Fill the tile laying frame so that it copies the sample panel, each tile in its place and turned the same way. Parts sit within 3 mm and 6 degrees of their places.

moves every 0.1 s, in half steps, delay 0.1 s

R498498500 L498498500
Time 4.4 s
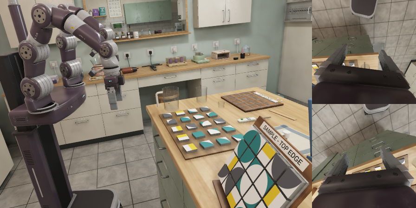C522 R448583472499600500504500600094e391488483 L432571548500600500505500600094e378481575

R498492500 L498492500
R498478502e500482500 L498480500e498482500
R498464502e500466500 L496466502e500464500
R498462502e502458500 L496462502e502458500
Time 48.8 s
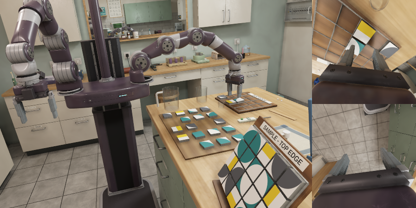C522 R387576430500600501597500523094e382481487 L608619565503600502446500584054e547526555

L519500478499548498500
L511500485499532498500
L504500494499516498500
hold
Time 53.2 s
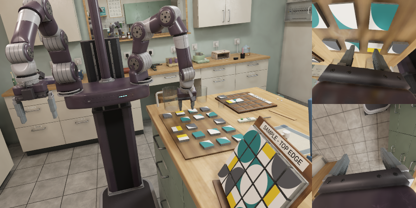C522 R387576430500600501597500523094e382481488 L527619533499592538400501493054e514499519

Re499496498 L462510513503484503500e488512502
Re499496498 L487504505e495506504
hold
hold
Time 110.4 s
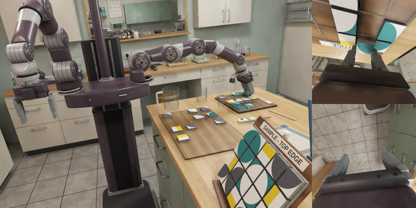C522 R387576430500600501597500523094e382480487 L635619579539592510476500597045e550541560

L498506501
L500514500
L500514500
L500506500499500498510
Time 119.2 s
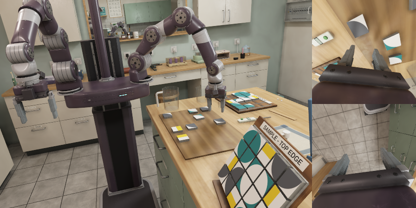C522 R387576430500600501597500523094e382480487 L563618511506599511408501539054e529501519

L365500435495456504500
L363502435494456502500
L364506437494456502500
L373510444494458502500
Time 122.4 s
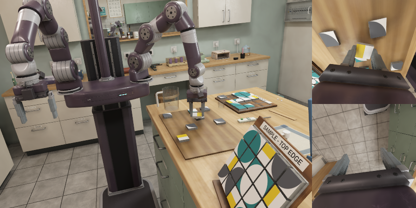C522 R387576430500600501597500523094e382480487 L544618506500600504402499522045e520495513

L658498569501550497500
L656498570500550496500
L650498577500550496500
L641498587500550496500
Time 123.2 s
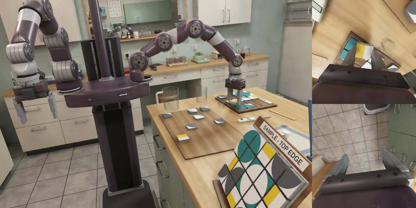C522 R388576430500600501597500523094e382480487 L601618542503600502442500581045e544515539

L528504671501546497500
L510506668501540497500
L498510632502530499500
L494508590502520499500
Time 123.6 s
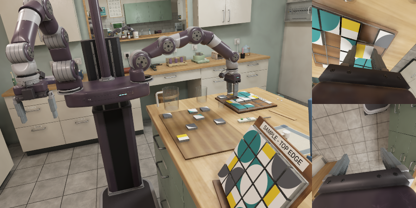C522 R387575430500600501597500523094e382480487 L606619576505600500469501595045e546525559

L495504547502510499500
L496502519502504499500
hold
L498500501
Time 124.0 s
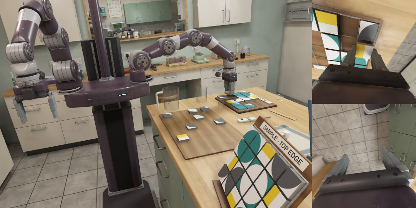C522 R387576430500600501597500523094e382480487 L606620585505600501476500597045e546529566

hold
hold
hold
L497512499
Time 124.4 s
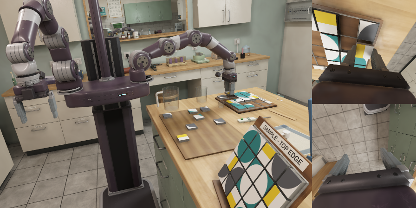C522 R387576430500600501597500523094e382480487 L606621585505600501476500597045e546529566

L497524499
L497524499
L498512501499500498510
L498502501499500498509
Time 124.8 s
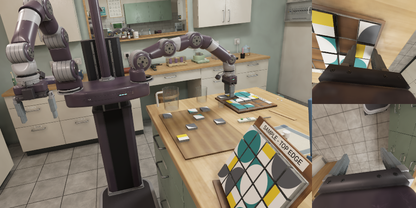C522 R387575430500600501597500523094e382480487 L606625585505600501476500597048e546532566

hold
hold
L497496499
L497484499
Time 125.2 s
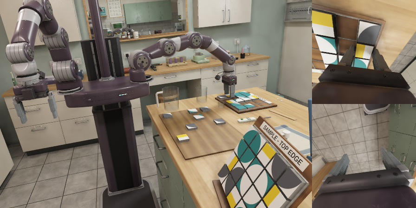C522 R387576430500600501597500523094e382480487 L606625585505600501476500597054e546532566

L497472497
L487466490501504502500
L471468475500508504500
L449458451500514504500
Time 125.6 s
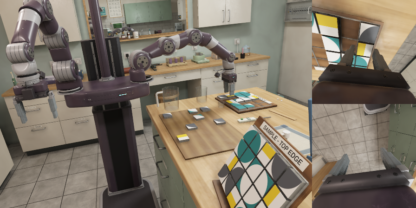C522 R387575430500600501597500523094e382480487 L604620584505600501478500598054e545528566

L427448430500520504500
L411446415500524500500
L402452407499524496500
L395470406499518492500
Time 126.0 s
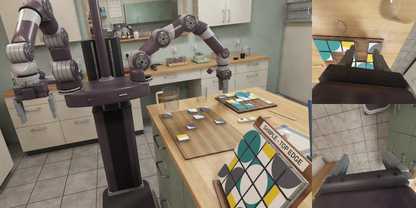C522 R387576430500600501597500523094e382480487 L589611569505600501492499600054e539509558

L393492407499510492500
L398522415500498494500
L409544426499486498500
L426554441497480503500
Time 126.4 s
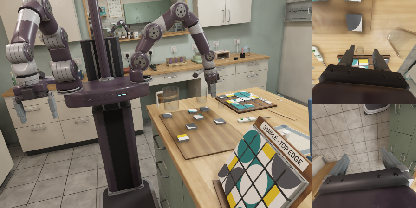C522 R387576430500600501597500523094e382480487 L568612550511599501496499600054e528495548

L442552456497478508500
L461540472497482510500
L475524484498488507500
L486510492
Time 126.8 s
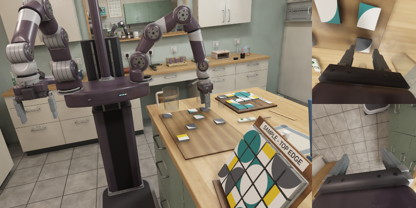C522 R387576430500600501597500523094e382480487 L558621542506600501482500598054e530499542

hold
hold
hold
L498510501501498502500
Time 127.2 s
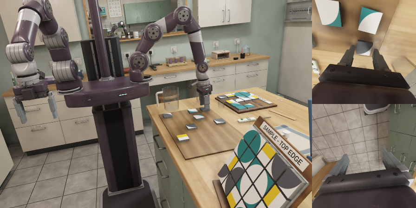C522 R387576430500600501597500523094e382480487 L557622541506600501481500598054e531500541

L496520500
L496518500
L500508500499500498484
hold
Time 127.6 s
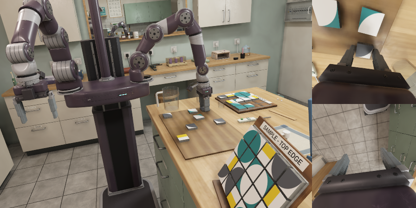C522 R387576430500600501597500523094e382480487 L557626541505600501480500598054e533502541

hold
hold
L498496501
L499486498500500500504
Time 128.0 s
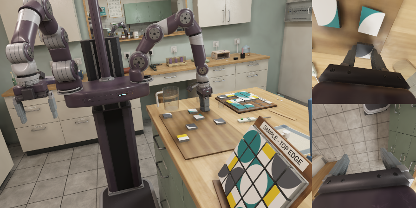C522 R387576430500600501597500523094e382480487 L557626541505600501480500598045e533502541

L508474493
L539468472
L575468451
L616476446500498500500
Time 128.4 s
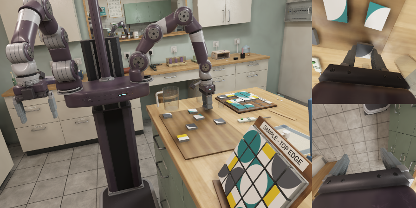C522 R387576430500600501597500523094e382480487 L561622539505600501480500598045e532500539

L645484459
L642490501497498499500
L622492549
L596494598499498496500
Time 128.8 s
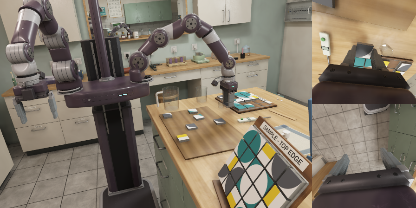C522 R388576430500600501597500523094e382480487 L591618532504600501479500598045e539509535

L575498632500496496500
L553504647
L539506644501498497500
L525508615
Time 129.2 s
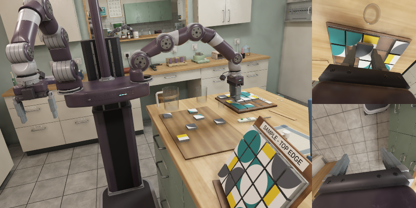C522 R387576430500600501597500523094e382480487 L605618558505600501477501597045e546520549

L516508580502498499500
L508504542
L500502517
hold
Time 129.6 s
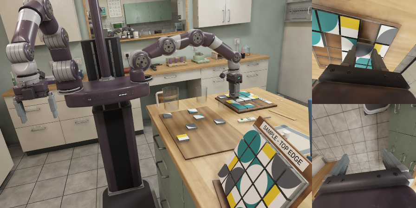C522 R387575430500600501597500523094e382480487 L609620572505600501476500597045e547528559

L496500501
hold
hold
hold
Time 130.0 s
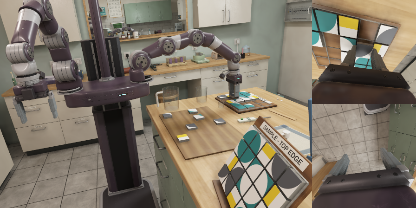C522 R387576430500600501597500523094e382480487 L609620573505600501476500597045e547529559

L496508500
L496518500
L496516500
L498508501500500500510
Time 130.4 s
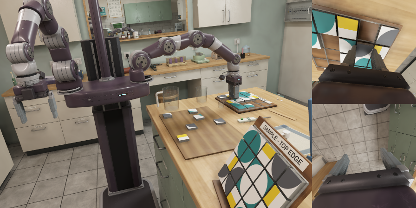C522 R387576430500600501597500523094e382480487 L609622573505600501476500597045e548530559

L498502501500500500509
L498498501
hold
L498496501
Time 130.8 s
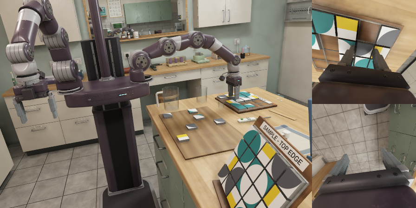C522 R387576430500600501597500523094e382480487 L609623573505600501476500597054e548531559

L498484501
L497470497499502498500
L491462482499506498500
L485462461500514500500
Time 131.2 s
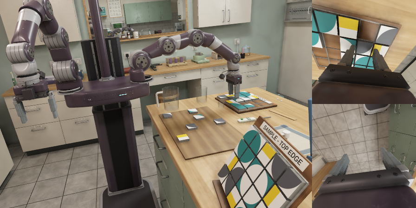C522 R387576430500600501597500523094e382480487 L608620572506600501477500597054e547528559

L478466427501528502500
L469472398501538502500
L464480379498546501500
L461484372498550501500
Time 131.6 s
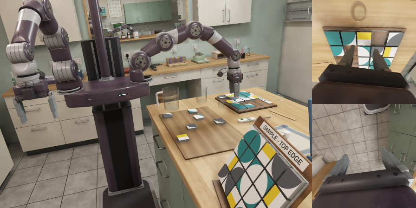C522 R387576430500600501597500523094e382480487 L604614556506600501498499600054e545518551

L457490369499550503500
L457494369499550503500
L460496370498550501500
L459496372498550501500
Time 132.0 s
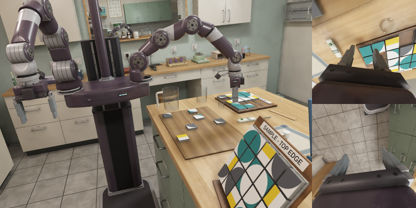C522 R387576430500600501597500523094e382480487 L596612528505600499533500594054e541511537

L462496380499546503500
L467496393501540502500
L475498420498530501500
L482498447498522501500
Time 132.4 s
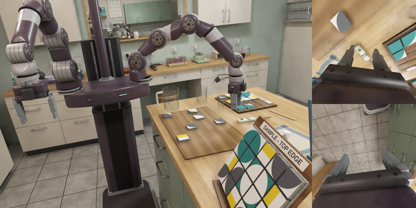C522 R387576430500600501597500523094e382480487 L589612504504600498561499579054e537509523

L488498475
L495498491
hold
hold
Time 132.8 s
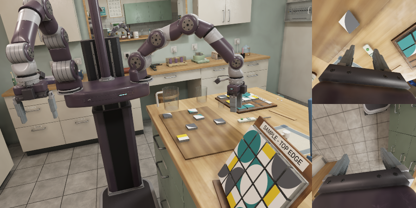C522 R387576430500600501597500523094e382480487 L587612499503600498566500575054e536509519

B499500500
B490500500
B475500500
B460500501
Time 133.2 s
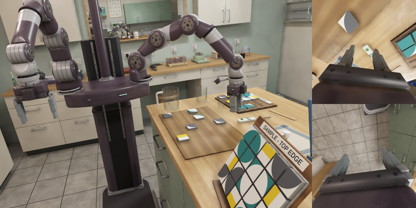C522 R387576430500600501597500523094e382480489 L587612500503600498566500575054e536509520

B452501501
B452501501
B461500501
B477500501
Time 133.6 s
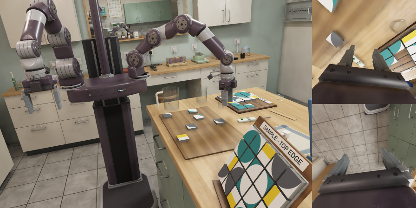C522 R383575453500600500597500523094e378480507 L582611522503600497566501575054e532509538

L499502487502502499500
L501502487
hold
hold
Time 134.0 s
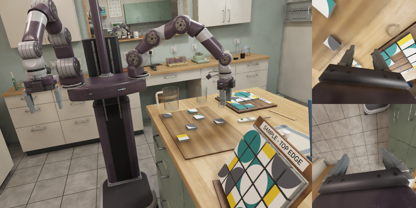C522 R383576454500600501597500523094e377481511 L582612524503600498566500575054e531510544

hold
hold
hold
hold
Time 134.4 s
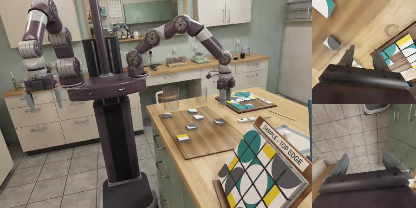C522 R382575455500600500597500523094e377480512 L582612525503600497566500575054e531509544

hold
hold
L488498502500498500500
L475498503500492500500
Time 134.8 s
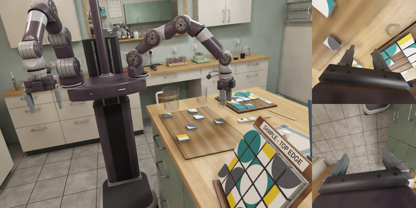C522 R383576454500600501597500523094e377480512 L582612524503600497566500575054e531509544

L444500500500482500500
L412504500499472498500
L384506500499462498500
L368506504500456500500
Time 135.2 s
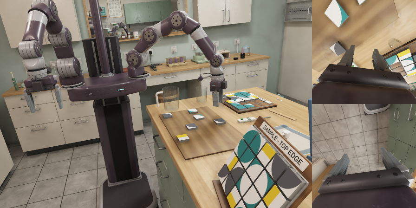C522 R383576454500600501597500523094e377480512 L569613524505600498554499584054e526504543

L361506506499454503500
L359508507499454503500
L359508512500454500500
L359508513500454500500
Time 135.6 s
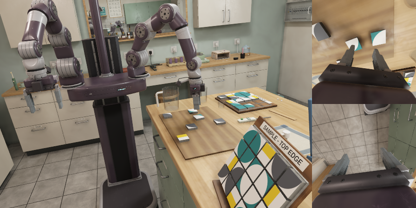C522 R382576454500600501597500523094e377480512 L540615525505600499523500597054e514495540

L365510516501456502500
L374514517501460502500
L392518516499466503500
L413522514499472503500
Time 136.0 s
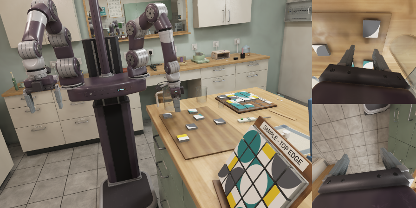C522 R382576454500600501597500523094e377480512 L514618528506600501493500600054e499493539

L442522512499480503500
L464520507500488500500
L482512505
L493506503
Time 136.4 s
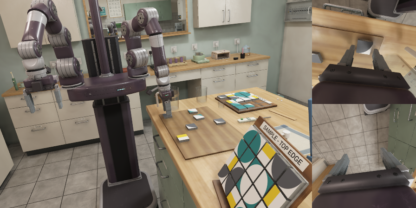C522 R382576454500600501597500523094e377480512 L504622529506600501481500598054e488497542

L496502501499500503500
hold
hold
hold
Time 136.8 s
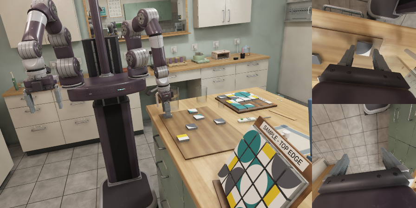C522 R382576454500600501597500523094e377480512 L503623529505600501480500598054e488498542

hold
hold
L501500502
hold
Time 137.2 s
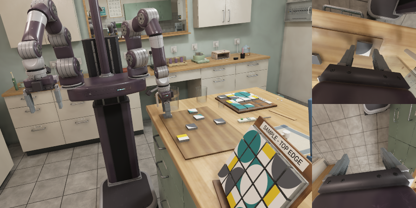C522 R382576454500600501597500523094e377480512 L503623529505600501480500598054e489498542

L501500502
hold
hold
L501508502
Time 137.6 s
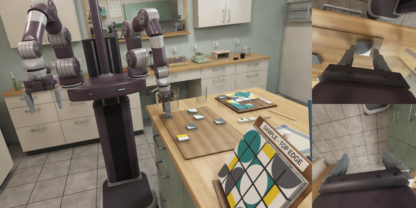C522 R382576454500600501597500523094e377480512 L503623529505600501481500598054e489498542

L503518501500498500500
L503516501
L501506502500500500484
hold
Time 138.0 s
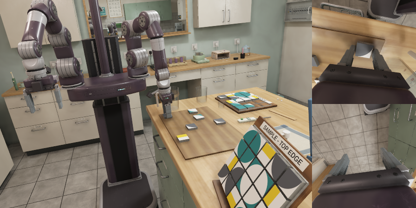C522 R382576454500600501597500523094e377480512 L503626529505600501480500598054e490501541

hold
L499500503
L498498501
L498486501
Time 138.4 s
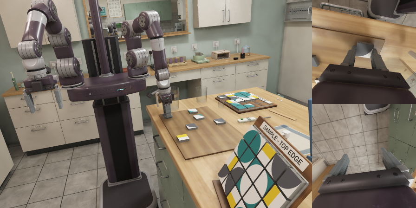C522 R382576454500600501597500523094e377480512 L503626529505600501480500598045e490501541

L501472502500498500504
L511462500499496498500
L528458500501492497500
L569456501502478495500
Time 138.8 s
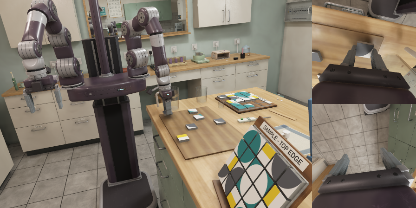C522 R382576454500600501597500523094e377480512 L504621529506600501479500598046e489497542

L610458507505464492500
L638464520506448489500
L651468536506438489500
L649470554505430492500
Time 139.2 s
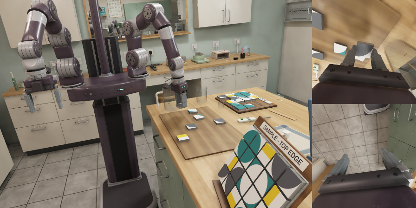C522 R382576454500600501597500523094e377480512 L524613531509599505456500590046e495493545

L642470569504426494500
L634474581502422495500
L629480590501420497500
L627492595499420498500
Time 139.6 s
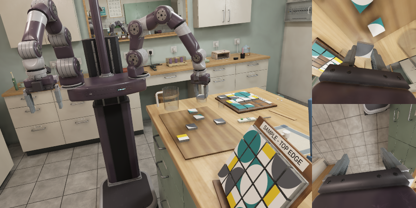C522 R382576454500600501597500523094e377480512 L553607544507599511417500556045e509496552

L625504596496422500500
L619522587493428498500
L612536573493436498500
L593546552494452496500
